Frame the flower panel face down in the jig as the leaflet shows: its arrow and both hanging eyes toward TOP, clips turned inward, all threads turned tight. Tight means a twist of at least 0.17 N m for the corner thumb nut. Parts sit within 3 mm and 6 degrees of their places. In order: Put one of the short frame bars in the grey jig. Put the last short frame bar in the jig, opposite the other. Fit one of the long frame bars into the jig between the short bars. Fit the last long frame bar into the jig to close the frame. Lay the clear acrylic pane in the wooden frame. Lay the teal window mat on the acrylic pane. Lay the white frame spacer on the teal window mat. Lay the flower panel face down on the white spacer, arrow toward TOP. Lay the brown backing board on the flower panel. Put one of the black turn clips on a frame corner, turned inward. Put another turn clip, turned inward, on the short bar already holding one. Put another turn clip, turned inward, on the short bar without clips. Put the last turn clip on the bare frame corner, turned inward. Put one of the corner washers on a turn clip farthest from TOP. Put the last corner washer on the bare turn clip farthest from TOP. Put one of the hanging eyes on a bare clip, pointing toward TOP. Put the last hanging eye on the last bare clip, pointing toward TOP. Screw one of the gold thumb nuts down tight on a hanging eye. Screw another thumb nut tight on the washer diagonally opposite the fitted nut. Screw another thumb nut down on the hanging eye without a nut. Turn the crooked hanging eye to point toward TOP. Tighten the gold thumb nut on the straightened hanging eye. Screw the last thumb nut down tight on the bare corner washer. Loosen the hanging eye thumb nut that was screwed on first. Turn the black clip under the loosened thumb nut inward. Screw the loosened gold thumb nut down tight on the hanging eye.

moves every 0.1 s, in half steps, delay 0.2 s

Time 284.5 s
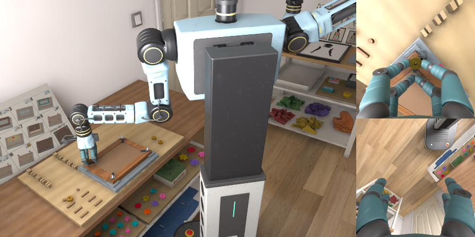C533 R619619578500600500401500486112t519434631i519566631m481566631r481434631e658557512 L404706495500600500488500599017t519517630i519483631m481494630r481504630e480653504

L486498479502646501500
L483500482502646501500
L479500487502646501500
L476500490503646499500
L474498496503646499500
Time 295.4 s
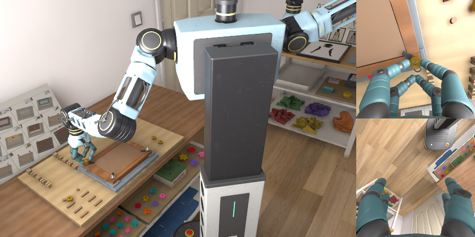C533 R619619577500600500401500486112t519434631i519566631m481566631r481434631e658557512 L396706498500600500419500441017t519516630i519483630m481495631r481504631e450633448

Li501527486
L499500497500490500500i501527486
Li501527486
Li501527486
Li501527486
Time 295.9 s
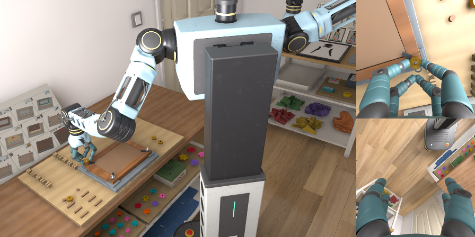C533 R619619577500600500401500486112t519434631i519566631m481566631r481434631e658557512 L396706498500600500418500442017t519516630i519483630m481495631r481504631e450632447

L502500501500516500500i501527486
L506500502500536500500i501527486
L506498502500540500500i501527486
Li501527486
Li501527486
Li501527486
Li501527486
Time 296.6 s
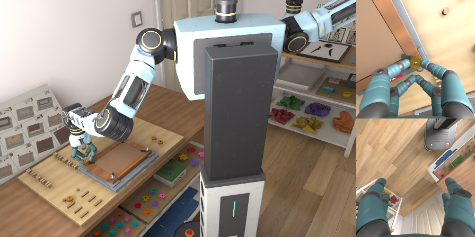C533 R619619577500600500401500486112t519434631i519566631m481566631r481434631e658557512 L397706499500600500409500458017t519516630i519483630m481495631r481504631e448630446

Li501527486
Li501527486
Li501527486
L501498498i501527486
Li502527486
Li502527486
Li502527486
Li502527486
Li502527486
L501498498500506500500i502527486
L504498499500520500500i502527486
L506498500500536500500i502527486
L508498501500546500500i502527486
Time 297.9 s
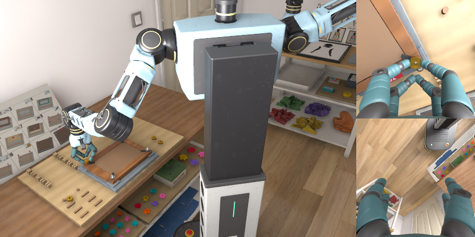C533 R619619577500600500401500486112t519434631i519566631m481566631r481434631e658557512 L397706499500600500407500462017t519516630i519483630m481495631r481504631e448629446

L508498501500548500500i502527486
L508498501500550500500i502527486
L507498498498544499500i502527486
L504498499500530500500i502527486
Li502527486
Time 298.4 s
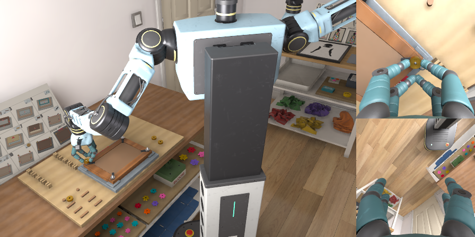C533 R619619577500600500401500486112t519434631i519566631m481566631r481434631e658557512 L399706499500600500400500493017t519516630i519483630m481495631r481504631e446626444

Li502527486
Li502527486
Li502527486
L503500499498506499500i502527486
L505498497498524499500i502527486
L507498498500544500500i502527486
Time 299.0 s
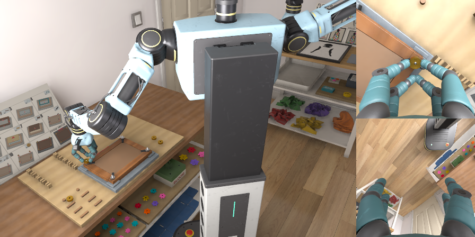C533 R619619577500600500401500486112t519434631i519566631m481566631r481434631e658557512 L399706499500600500400500502017t519516630i519483630m481495631r481504631e445625444

L509498497500556500500i502527486e490482492
L509498497500554500500i502527486
L507498498500536500500i502527486
Li502527486
Li502527486
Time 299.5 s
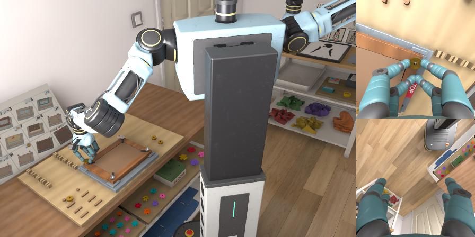C533 R619619577500600500401500486112t519434631i519566631m481566631r481434631e658557512 L401706499500600500406500534017t519516630i519483630m481495631r481504631e443621442

Li502527486
Li502527486
Lt499490496i501518492m500519490r500480489
Lt500498499i500504499m500505498r500495498
Lt500501500i500498500m500499500r500502500
Lt500503500i500496500m500497500r500504500
L501500498t500506500i500494500m500492499r500508499
Lt499509500i500492500m500485499r500516499
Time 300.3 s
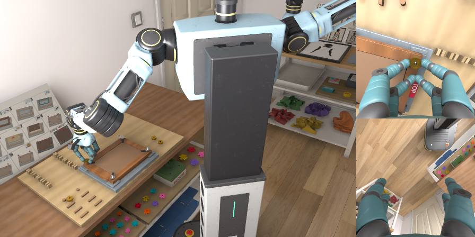C533 R619619577500600500401500486112t519434631i519566631m481566631r481434631e658557512 L401706499500600500407500536020t519518630i519481631m481493631r481506632e443621442

Lt499506501i500496501m500486500r500514500
Lt500500501i500501500
Lt500497501
Li500502500
hold
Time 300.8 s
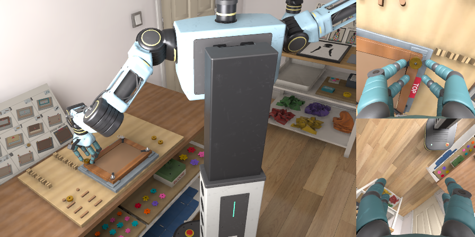C533 R619619577500600500401500486112t519434631i519566631m481566631r481434631e658557512 L401706499500600500407500537035t519526631i519475631m481479631r481521631e443621442

hold
L502488501500488500500t500502500i500499500m500498500r500502500
L507476504500474500500e524518497
L527466513500448500500e545536498
L553464526500424500500e558548502
L585472543500402500500e569556508
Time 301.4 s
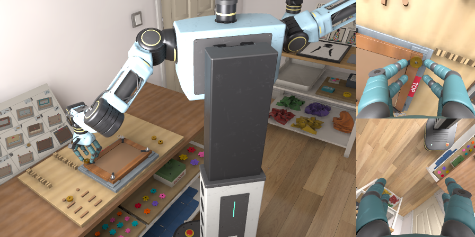C533 R619619577500600500401500486112t519434631i519566631m481566631r481434631e658557512 L401704499500600500405500531032t519524631i519476631m481476631r481524631e444622442

L613482559500390500500e578562520
L630492571501384498500e589570532
L639496576501382498500e589566538
L641500576501382498500
L642500575501382498500
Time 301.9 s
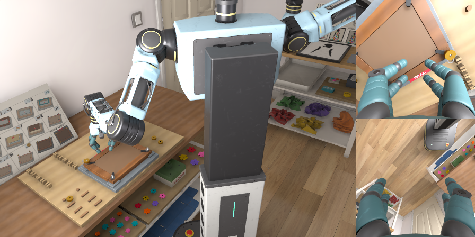C533 R619619577500600500401500486112t519434631i519566631m481566631r481434631e658557512 L420699508499600500407499462033t519525631i519476631m481475631r481525631e460634444

L642500575501382498500
L640500574501384498500
L632506571501390498500e611520564
L618514564500400500500e570510544
L589532549500424500500e530504525
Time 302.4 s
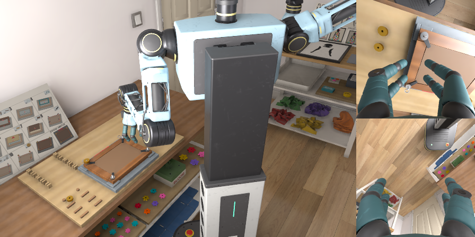C533 R619619577500600500401500486112t519434631i519566631m481566631r481434631e658557512 L450699525500600500471500404033t519525631i519476631m481475631r481525631e484646456

L559546530501448498500e503504509
L531548515503472499500e489504501
L511542504e481502494
L501526498e483502494
hold
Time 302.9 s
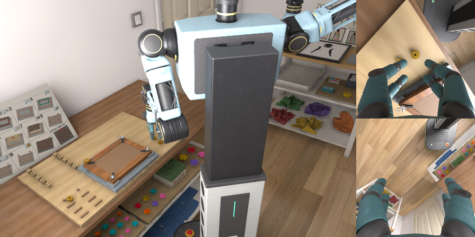C533 R619619578500600500401500486112t519434631i519566631m481566631r481434631e658557512 L469706536499600499525500403033t519525631i519476631m481475631r481525631e492648463

hold
hold
L499500497
hold
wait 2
L497502497
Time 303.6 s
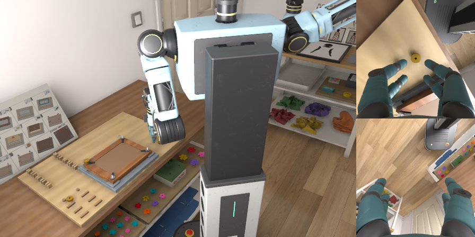C533 R619619578500600500401500486112t519434631i519566631m481566631r481434631e658557512 L470709536500600500526500404033t519525631i519476631m481475631r481525631e490648462

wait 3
L498504499
L498512499
L498524499
L498532499
L497532497
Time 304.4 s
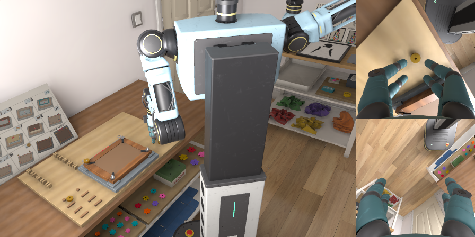C533 R619619577500600500401500486112t519434631i519566631m481566631r481434631e658557512 L469710536500600500526500404033t519525631i519476631m481475631r481525631e490648462

L497526497
L499516497
L498510499
L498504499
hold
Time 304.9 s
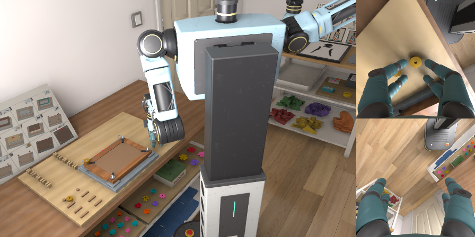C533 R619619578500600500401500486112t519434631i519566631m481566631r481434631e658557512 L469716535500600500526500404033t519525631i519476631m481475631r481525631e489648463

hold
Lt500495500i500505500m500505500r500494500
hold
Lt500495500i500505500m500505500r500494500
Lt500494500i500505500m500505500r500494500
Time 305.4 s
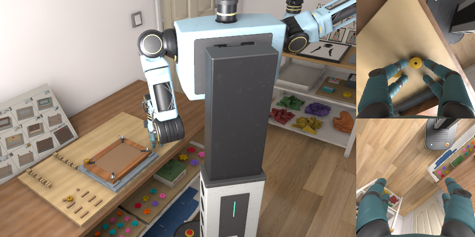C533 R619619578500600500401500486112t519434631i519566631m481566631r481434631e658557512 L469717536500600500526500404029t519523631i519478631m481477631r481522631e489648463

Lt500495500i500505500m500505500r500494500
Lt500499500i500499500m500505500r500494500
Li500499500m500505500r500494500
Lm500505500r500494500
Lm500505500r500494500
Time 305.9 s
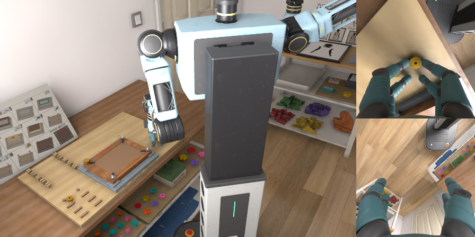C533 R619619577500600500401500486112t519434631i519566631m481566631r481434631e658557512 L469717536500600500526500404022t519519632i519480632m481484631r481514631e489648463

Lm500505500r500494500
Lm500505500r500495500
Lm500505500
Lm500505500
Lt500493498i500510497m500508496r500490496
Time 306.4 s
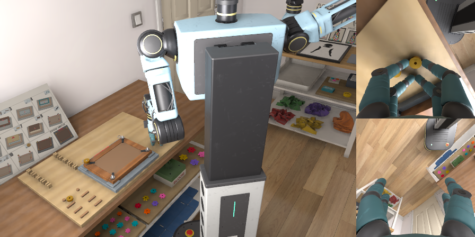C533 R619619577500600500401500486112t519434631i519566631m481566631r481434631e658557512 L469717536500600500526500404023t519519632i519480632m481491631r481506632e489648463

Lt500486494i500520492m500517490r500481489
Lt500482492i500527488m500524485r500474484
Lm500523486
Lt500485494i500526488
hold
hold
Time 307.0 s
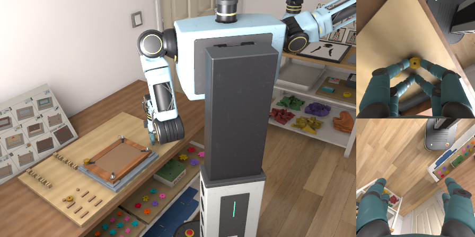C533 R619619578500600500401500486112t519434631i519566631m481566631r481434631e658557512 L469717536500600500526500404017t519515630i519482631m481494630r481504631e489648463

L499492497
L499480497500498500500
L499456497500492500500
L497436495500488500500
L489424482501482498500
L480428460499476497500
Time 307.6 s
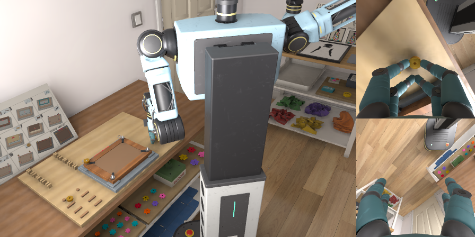C533 R619619578500600500401500486112t519434631i519566631m481566631r481434631e658557512 L469714535499600500528500404017t519515630i519482631m481494630r481504631e490648463

L461446428498472499500e503470446
L448468403498472499500e492456423
L440486389500474500500e494446418
L441498392500478500500
L454504415499484502500
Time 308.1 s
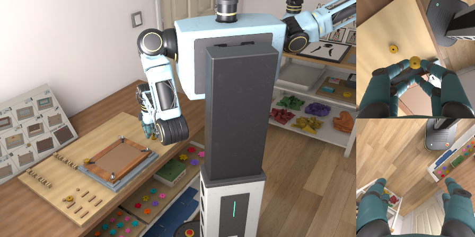C533 R619619578500600500401500486112t519434631i519566631m481566631r481434631e658557512 L464700525500600500544500410017t519515630i519482631m481494630r481504631e492643454

L468506443497490501500
L484504472
hold
L499500497500498500500
L498500499
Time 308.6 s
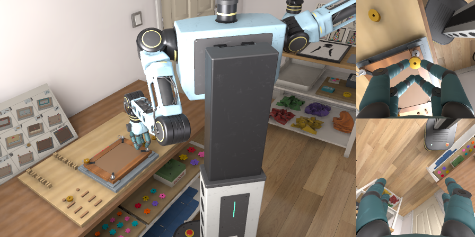C533 R619619577500600500401500486112t519434631i519566631m481566631r481434631e658557512 L455700509500600500554500416017t519515630i519482631m481494630r481504631e493634443

hold
hold
L502502501
L504504501i500527487
L507506504
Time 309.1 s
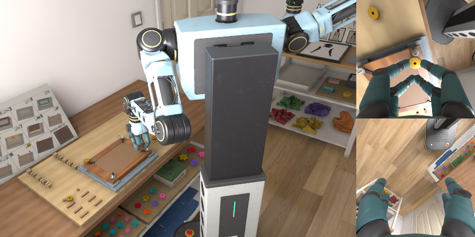C533 R619619577500600500401500486112t519434631i519566631m481566631r481434631e658557512 L455700508500600500555500416017t519515630i519482631m481494630r481504631e493634443

L507506504
L507506504
L507506504
L507506504
L506508502
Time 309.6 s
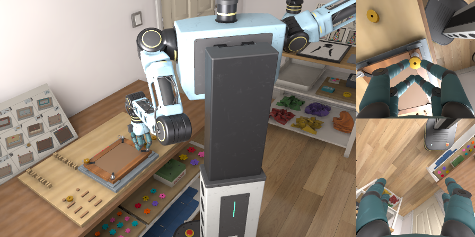C533 R619619577500600500401500486112t519434631i519566631m481566631r481434631e658557512 L457702509500600500555500416017t519515630i519482631m481494630r481504631e494635444

L502510501
L498512499
L498512499
L498512499
L498512499
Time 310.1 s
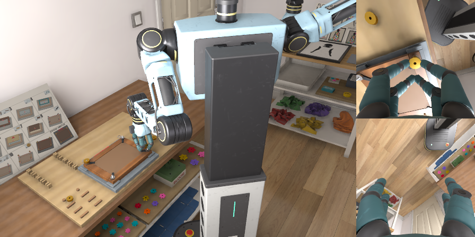C533 R619619577500600500401500486112t519434631i519566631m481566631r481434631e658557512 L458704510500600500555500416017t519515630i519482631m481494630r481504631e494635444

L498510499
hold
hold
L496502505500550500500
L494502513500600500500
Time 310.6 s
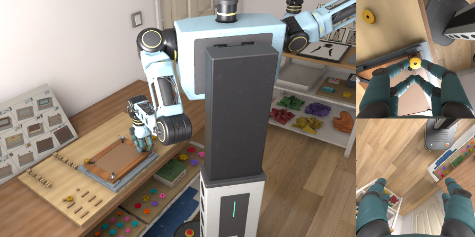C533 R619619577500600500401500486112t519434631i519566631m481566631r481434631e658557512 L458705510500600500555500416017t519516630i519482631m481494630r481504631e494635445

L494504519500636500500
L497504522498646499500
L503502522498646499500
L508502520500648500500e365476512
L513502517501646498500e373472521
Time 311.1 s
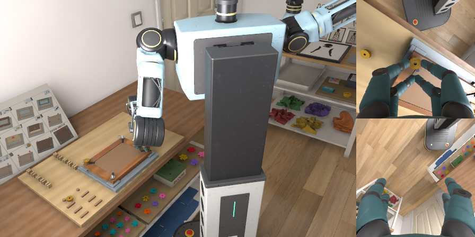C533 R619619577500600500401500486112t519434631i519566631m481566631r481434631e658557512 L457706514499600500479500402017t519516630i519483631m481494630r481504631e475634441

L516502514501648498500e378468531
L520502509501646498500e382464543
L522502505500648500500e388460551
L523502499500646500500e396456558
L523502495500646500500e405456563
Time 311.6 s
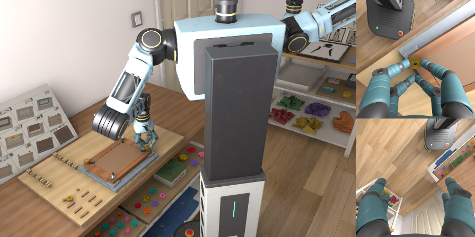C533 R619619577500600500401500486112t519434631i519566631m481566631r481434631e658557512 L460706517500600500403500476017t519516630i519483630m481494630r481504631e447628445

L520502490499646497500e415454566
L518502485499648497500e425454568
L515502482501648498500e438454566
L511502478501648498500e448456561
L506502477501646498500e456456555
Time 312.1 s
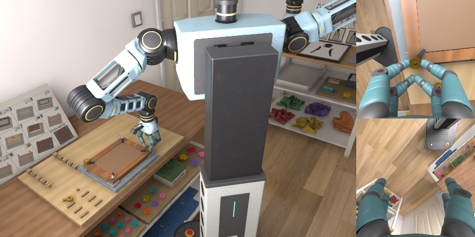C533 R619619577500600500401500486112t519434631i519566631m481566631r481434631e658557512 L465706516499600500436500577017t519516630i519483630m481494630r481504631e426618459

L500502475501646498500e464458551
L496502475501646498500e472462547
L492502479501638498500e477466537
L492502485498598499500
hold
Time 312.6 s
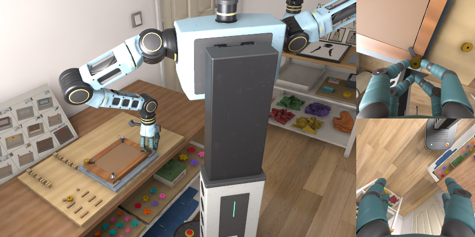C533 R619619578500600500401500486112t519434631i519566631m481566631r481434631e658557512 L466706511499600500540500592017t519516630i519483630m481494630r481504631e417609470

L497502497501516498500
hold
hold
hold
L499500497500500500500
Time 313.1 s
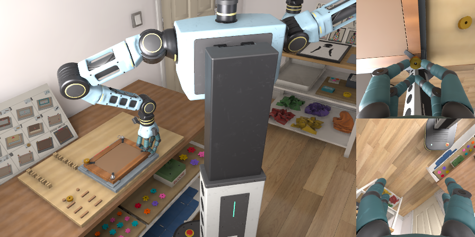C533 R619619578500600500401500486112t519434631i519566631m481566631r481434631e658557512 L465706510500600500568500574017t519516630i519483630m481494630r481504631e415606473

hold
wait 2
L500502500500494500500t500487495i501522490m500520488r500479487
L501504503500484500500t500494499i500509497m500509496r500491496
L506504508500446500500t500501500i500499500m500499500r500501500
L508504513500404500500t500502500i500497500m500496500r500504500
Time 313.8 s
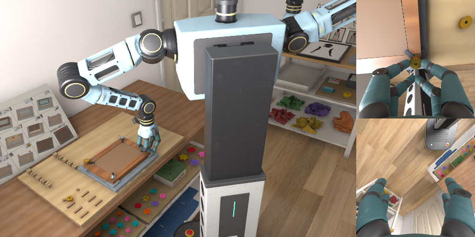C533 R619619578500600500401500486112t519434631i519566631m481566631r481434631e658557512 L465706509500600500568500574017t519517630i519483630m481494630r481504631e414606474

L508504520501372498500t500504500i500496500m500494500r500506500e524536466
L505502523501358498500t500508500i500492500m500486500r500517500e529538457
L499500523500354500500t500508500i500491500m500487500r500516500e536540449
L495498522500354500500t500502500i500497500e544542445
L490500518499354502500t500497500i500502500e552544439
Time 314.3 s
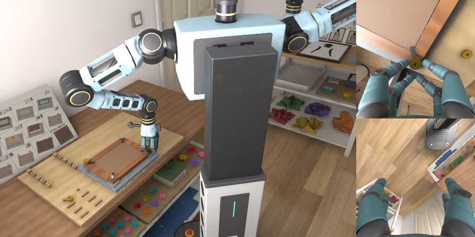C533 R619619578500600500401500486112t519434631i519566631m481566631r481434631e658557512 L466706513500600500506500600028t519522631i519478631m481486631r481511631e418611468

L486500516501354503500e561546436
L481500513501354503500t500498500e573546434
L479500508502354501500e583544435
L476500503500354500500e592544438
L477500499500354500500e603544444
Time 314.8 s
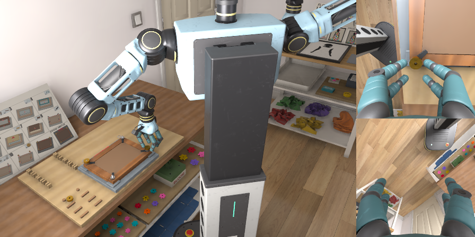C533 R619619577500600500401500486112t519434631i519566631m481566631r481434631e658558512 L464706517500600500413500550030t519523631i519476631m481477631r481523631e430621456

L477502492499356502500e611542451
L478502489499356502500t500496500i500504500m500504500r500495500e619538459
L482502484499356502500e625534468
L487500481499354502500t500495500m500504500r500495500e630530478
L490500480499354502500t500495500i500504500m500504500r500495500e634526490
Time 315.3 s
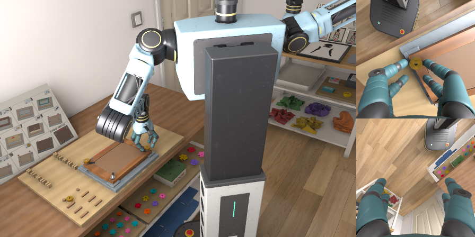C533 R619619577500600500401500486112t519434631i519566631m481566631r481434631e658557512 L458706516501600500423500436026t519521631i519478631m481478631r481521631e457631442

L494500479499354502500t500501500i500504500m500504500r500495500e637520501
L501500477499356502500t500501500i500499500m500504500r500495500e641516513
L505500478499356502500m500504500r500495500e639510525
L511500480499354502500m500504500r500495500e611500522
L512500483499362502500m500504500r500495500e565492509
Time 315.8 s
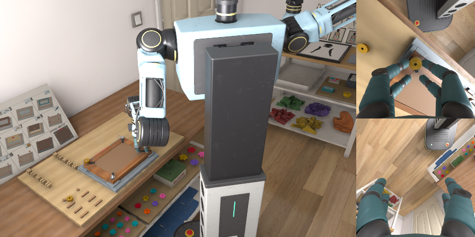C533 R619619577500600500401500486112t519434631i519566631m481566631r481434631e658557512 L457706511501600500523500403023t519519631i519480631m481484631r481514631e487636443

L510500489499404502500m500504500r500495500e524490497
Lm500504500r500495500e504494495
L498502499502486501500m500504500r500495500
Lt500499500i500501500m500501500r500499500
Lt500492497i500511497m500509496r500491495
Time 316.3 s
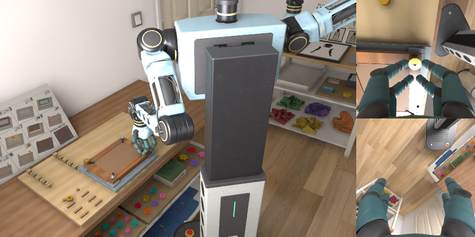C533 R619619577500600500401500486112t519434631i519566631m481566631r481434631e658557512 L459706509500600500583500445024t519520631i519479631m481489631r481508631e495634444

L500500500t500486495i500520493m500518491r500482490
L497500501500522500500t500482493i500525489m500523487r500477485
L491500508500568500500r500478486
L487500515500614500500
L485500518500640500500i500524489
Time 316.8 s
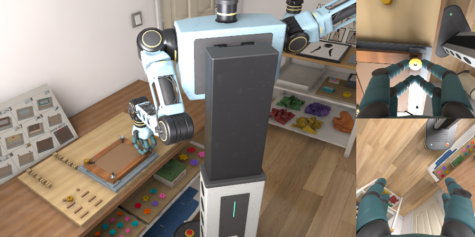C533 R619619577500600500401500486112t519434631i519566631m481566631r481434631e658557512 L459706509500600500583500444018t519516630i519482630m481493630r481504630e495634444

L491500522500646500500
L496500524499646497500
L501500523499646497500
L507500523499646497500
L512500521501646498500
